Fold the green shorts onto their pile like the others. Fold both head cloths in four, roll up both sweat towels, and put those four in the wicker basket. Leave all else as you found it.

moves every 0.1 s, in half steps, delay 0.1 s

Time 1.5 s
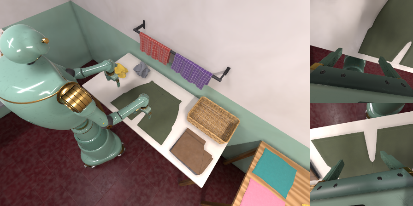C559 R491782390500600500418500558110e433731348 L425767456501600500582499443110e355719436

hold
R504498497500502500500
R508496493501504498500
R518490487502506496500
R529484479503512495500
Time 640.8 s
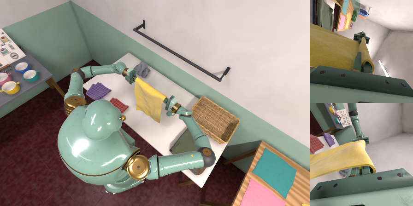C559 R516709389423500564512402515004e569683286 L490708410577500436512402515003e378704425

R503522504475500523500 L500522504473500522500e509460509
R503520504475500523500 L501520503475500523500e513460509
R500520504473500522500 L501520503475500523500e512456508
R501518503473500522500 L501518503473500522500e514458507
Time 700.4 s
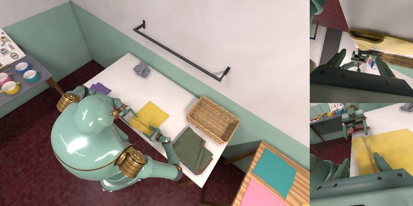C559 R498808365430541559564500577064e540742276 L471808384570540441565500576088e376741412

R500524500502500501500 L502526496499500497496
R498522499 L499528497
R497520501 L498526499
R500516500 L500518500
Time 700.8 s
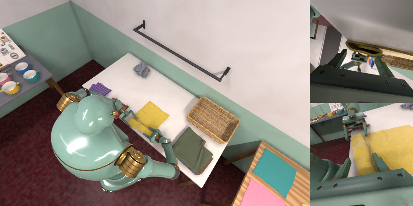C559 R498813365429540559564500577065e537745278 L472814384570539440565500576084e379745409

R503510499500502500497 L500510500
R500504500 L500504500
R498502499500500500500 L500502500
hold
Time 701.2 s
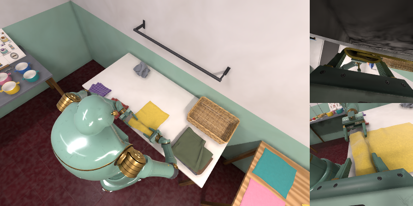C559 R498815365430539559565500576062e536746278 L472816384570539441565500576084e379746408

hold
hold
R500498500
hold
hold
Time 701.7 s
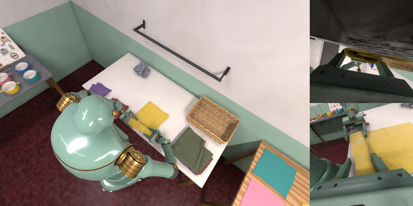C559 R498815365430539559564500577062e537745278 L472816384570539441565500576084e379746408

hold
R500500500500500500495 L500502500500500500496
R500502500500500500490 L498502499500500500489
R499504497 L497502496
R496506494500500500495 L496502496500500500492
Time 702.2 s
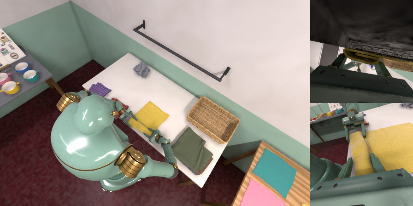C559 R498815365430539559564500577052e536746278 L472816384570539441565500576073e379746408

R496506494 L495500493
R496504496500500500496 L493500492500500500493
R495504497 L495500493
R496504498500500500496 L495500493499500502493
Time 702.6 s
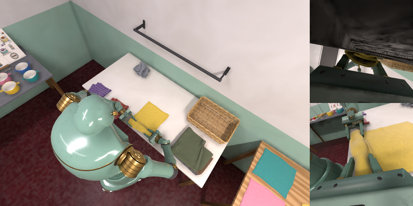C559 R497816364430539559564500577043e536746278 L471817382571539441565499576058e378746408

R497502496 L495500493
R496500496500500500496 L495500493500500500493e498496504
R496500494 L495500493
L494500495
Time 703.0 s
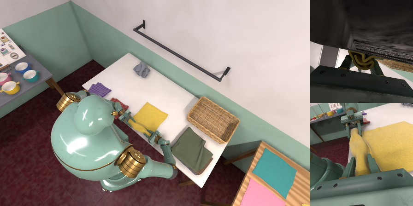C559 R496817363430539559564500576035e535747277 L470817381570539441564500576045e378746408

hold
R498500499
hold
hold
R499500497500500500495 L499500497500500500493
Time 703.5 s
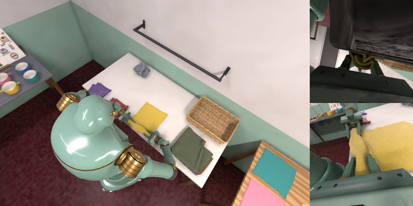C559 R496817363430539559564500576035e535747277 L469817380570539441564500576045e377746408

R497500496500500500490 L497498496500500500490
R497500496 L496498496500500500493
R496500496500500500495 L494500495500500500490
R496500496 L495500493
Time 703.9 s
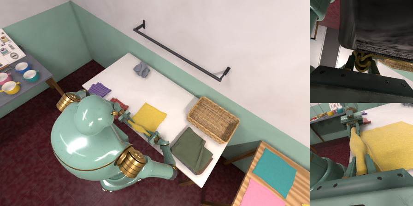C559 R496817362430539559564500576022e535747276 L468817380571539441564500576025e376746408

R496500496500500500493 L495500493500500500490
R496500496 L494500495
R496500496500500500490 L494500495500500500490
R496500496 L496500494
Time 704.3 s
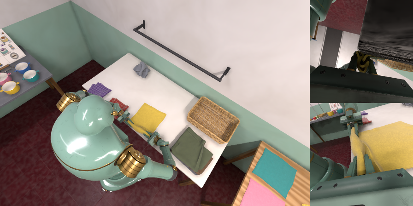C559 R495817361430539560565500576018e535747275 L467817378571539441564499577018e375746407

R497500496 L496500494
R499500497
hold
hold
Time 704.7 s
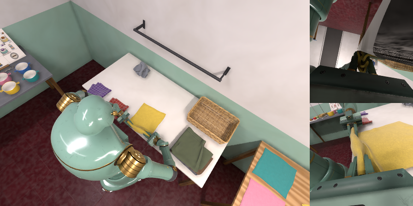C559 R494817361430539560565500576018e535747275 L467817377571539441564500577018e374746407

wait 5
R500496500 L500496500
R500490500 L501492503
R501482498 L504484506498500499500
R498474499501500503500 L507476508
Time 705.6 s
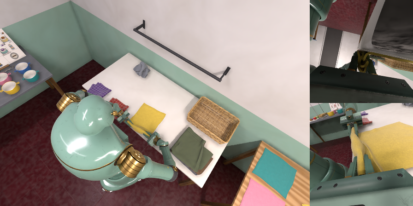C559 R494815361430539560565500576017e536746274 L467815378571538441564500577018e374745408

R500468500503500504500 L510470512499500497500
R502462501504500504500 L512464515497502496500
R504460504505498507500 L514460516494502495500
R506460510507498508500 L516462517495500493500
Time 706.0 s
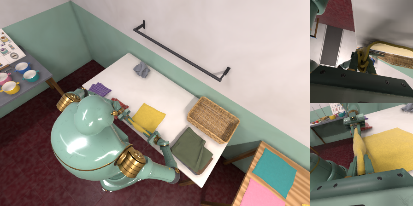C559 R495807361428535560564500576017e538743271 L470807381571535439565500576018e374742411

R511460514507500508500e512490504 L518462518494500490500
R513462518507500508500 L518460518492500489500
R516464522509500509500 L517460520491500491500
R520464523509500509500 L516462522491500491500
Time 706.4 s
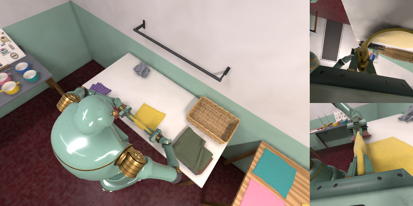C559 R498799365426527562564500576017e540741272 L474799386574527438564500576018e375741412

R520464523508500511500 L518464522492500489500
R520466522508500511500 L518466522492500489500
R520468522510500512500 L517466524492500489500
R520470522511500510500 L517468524490500488500
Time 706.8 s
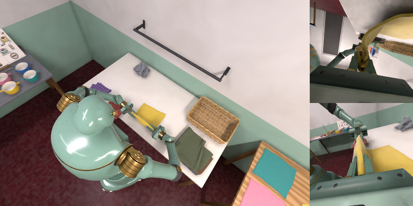C559 R502791370424517563564500577017e540742276 L477791391575517436565500576018e377741413

R518474518507500508500 L516474522492500489500
R516480513505500507500 L512480517495500493500
R512486508504500506500 L507486513496500496500
R506492505503500504500 L504490509497500496500
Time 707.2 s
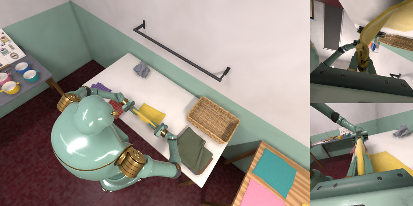C559 R506787374424510564564500577017e540742279 L481787394576510436565500576018e380741413

hold
hold
hold
hold
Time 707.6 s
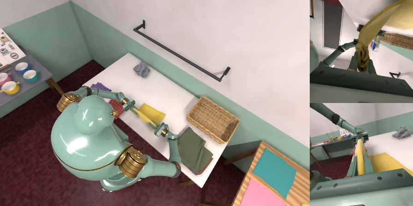C559 R506787374424509564564500577017e540742279 L481786395576509436564500576018e380741413

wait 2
R502500496496502504500 L496500498496500503500
R502500496488502510500 L496500498493500505500
R502500496478502516500 L497500501486498511500
R501500498469504527500 L497502501480498517500
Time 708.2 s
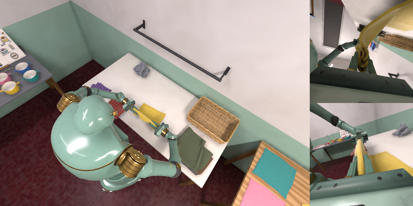C559 R506787374424509564565512575017e541742279 L481786395576508436564508577018e380741413

R501500498457506536500 L497500501472496524500e502490510
R501500498446506544500 L497500501465496529500
R501500498438506552500 L497500501460496534493
R501500498431508557500e513482509 L498500499457494536493
